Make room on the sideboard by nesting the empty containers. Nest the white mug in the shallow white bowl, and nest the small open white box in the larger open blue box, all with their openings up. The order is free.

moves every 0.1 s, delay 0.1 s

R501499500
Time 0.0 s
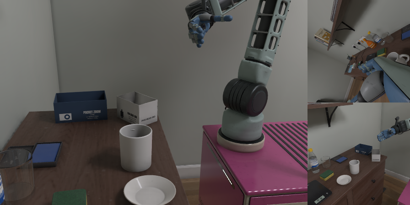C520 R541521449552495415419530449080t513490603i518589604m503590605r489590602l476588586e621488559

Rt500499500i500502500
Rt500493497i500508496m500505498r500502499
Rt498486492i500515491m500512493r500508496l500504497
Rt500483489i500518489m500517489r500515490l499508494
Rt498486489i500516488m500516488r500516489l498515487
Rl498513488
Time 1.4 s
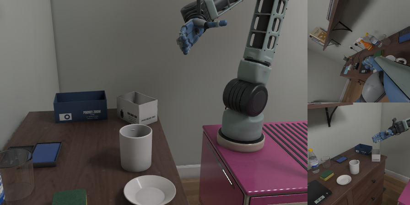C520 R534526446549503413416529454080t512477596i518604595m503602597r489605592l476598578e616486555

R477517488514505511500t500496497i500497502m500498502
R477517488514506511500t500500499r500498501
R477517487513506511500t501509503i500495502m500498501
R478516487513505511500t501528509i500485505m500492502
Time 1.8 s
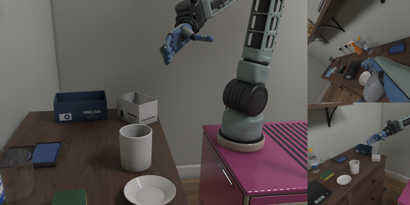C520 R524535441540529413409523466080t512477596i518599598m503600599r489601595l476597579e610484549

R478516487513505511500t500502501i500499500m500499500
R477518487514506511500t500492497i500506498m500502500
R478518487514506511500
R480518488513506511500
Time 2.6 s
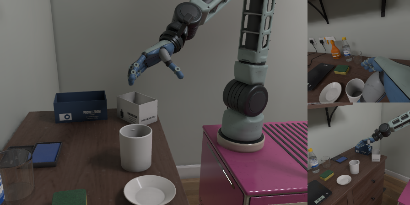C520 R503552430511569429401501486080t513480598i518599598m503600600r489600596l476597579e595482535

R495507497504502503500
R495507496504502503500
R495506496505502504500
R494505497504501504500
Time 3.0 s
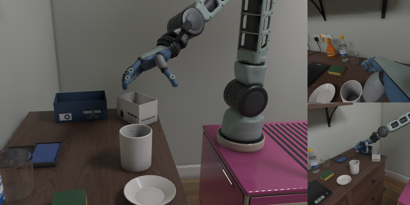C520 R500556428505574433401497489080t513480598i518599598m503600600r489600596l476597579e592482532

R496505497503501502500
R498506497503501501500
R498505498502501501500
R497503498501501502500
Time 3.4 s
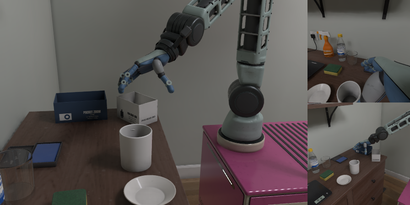C520 R498558427501578437401494490080t513480598i518599598m503600600r489600596l476597579e590483529

R498501498e493500501
R499500499501500501500e491500505
R499501499501500501500
R498503499501501501500e490500503
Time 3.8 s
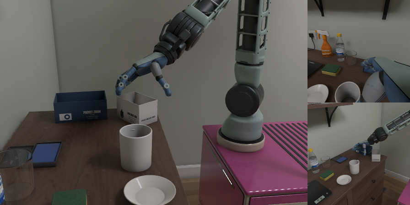C520 R497559426500579438401492491080t513480598i518599598m503600600r489600596l476597579e587483529

R497504498502501502500e490501500
R498505496502501502500e490501498
R496506496502501502500e490501497
R497505497502501502500
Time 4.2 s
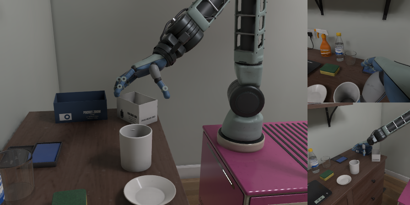C520 R495561425497580440401490492080t513480598i518599598m503600600r489600596l476597579e583483530

R498503498
R497503499501501501500
R496508496502500501500
R494517492501500501500
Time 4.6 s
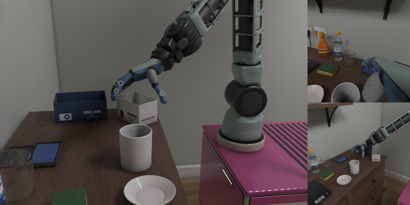C520 R494564424495581442401489493080t513480598i518599598m503600600r489600596l476597579e580483529

R494519492
R498510495
hold
hold
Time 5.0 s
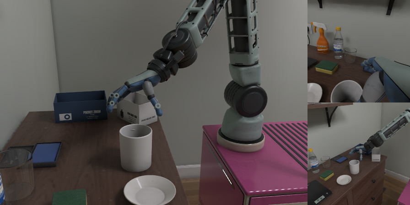C520 R491571421495582442401488492080t513480598i518599598m503600600r489600596l476597579e572485527

hold
hold
R501498501
hold
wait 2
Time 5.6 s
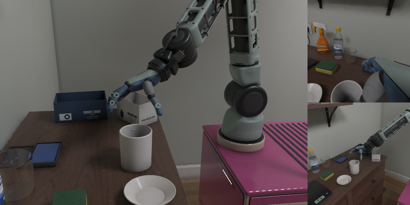C520 R491570421495582442401488492080t513480598i518599598m503600600r489600596l476597579e572485527

R502508496
R502518492
R502523491
R502522491
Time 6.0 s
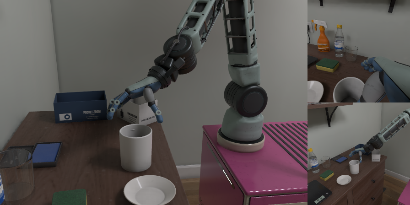C520 R492576419494582443401488492080t513480598i518599598m503600600r489600596l476597579e568485526

R502518492
R501513494
R501506497
hold
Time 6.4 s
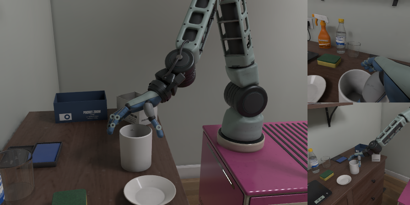C520 R492583416495582442401488492080t513480598i518599598m503600600r489600596l476597579e560488523

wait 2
Rt500505502i500494503m500495503r500496503l500495504
hold
Rt500504502i500494503m500495503r500496503
Ri500496503m500495503r500495503l500496503
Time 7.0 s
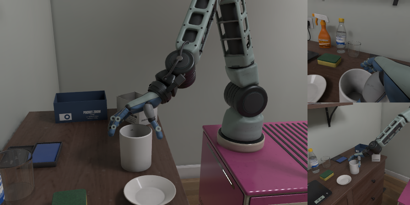C520 R492583416495582442401488492080t513483599i518595601m503596602r490598598l476594582e559488523

Rm500495503r500495503l500495503
Rt500501501i500495502m500495502r500495503l500496503
Rt500502502i500493503m500494501r500495502l500496503
Rt500503502m500494500r500494501
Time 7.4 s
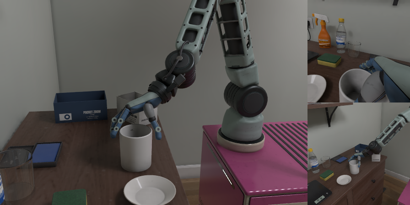C520 R492583416495582442401488492080t513484600i517591604m503591605r490592601l476589585e559488523

Rt500505503i500498501m500495500r500494500l501497502
Rt500507502i500494500m500495500l501497502
Rt500506502i501500500m500495500r500496500l500497502
Rt500501500i500501500m500495500r500495500l500497502
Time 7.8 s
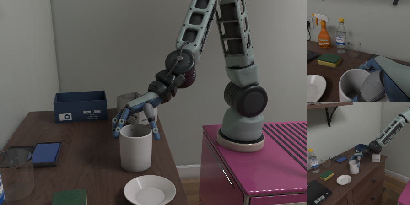C520 R492583416495582442401488492080t513488603i518586605m503584605r490585602l477585587e559488523

Rt500510503i500497501m500498500r500494500l500495502
Rt499521505i499487503m500495501
Rt500534505i499481503m500492501
Rt499535504i499481502m500489500r500495500
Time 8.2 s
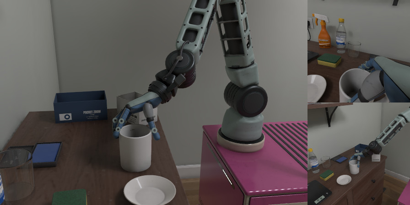C520 R492583416495582442401488492080t513489603i518586605m503584605r490580602l477580590e559488523

R500493500t499531503i499479503m501488500r500494501
R500482500i499478502r501493501
R503472493500501500500m501487499
R507468481500504500500t499526501r501494500
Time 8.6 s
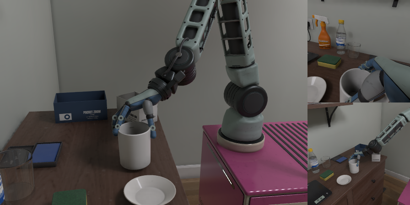C520 R492580416495582442401488493075t513497605i518585605m503584605r489580602l477579590e562487523

R511475467500506501500
R514488456500507500500
R515496450500508500500m501488500r501493500
R514499451500508500500
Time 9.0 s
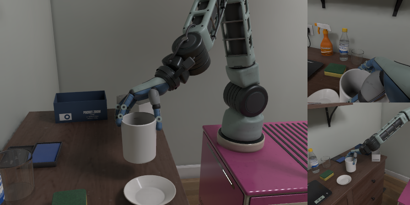C520 R496570402490582443401488501074t512496605i518583606m503583605r489579602l477579590e561489518

R513501457500506500500e475517468
R510505468
R507505480
R503501492
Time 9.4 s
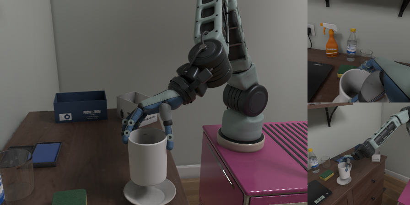C520 R501572384485582444401488509074t512496605i518583606m503582605r489579602l477579590e550496504

hold
hold
R501498501t501526502i498481502
R502501501500501501500
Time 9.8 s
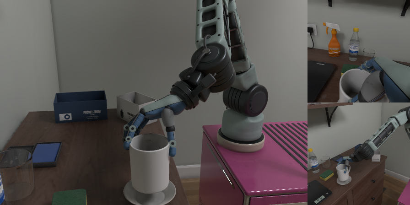C520 R501573382485582444401488509074t512496605i518583606m503582605r489579602l477579590e549497502

R502507502500501502500
R502511502
R502513502500500501500
R501512501500500501500
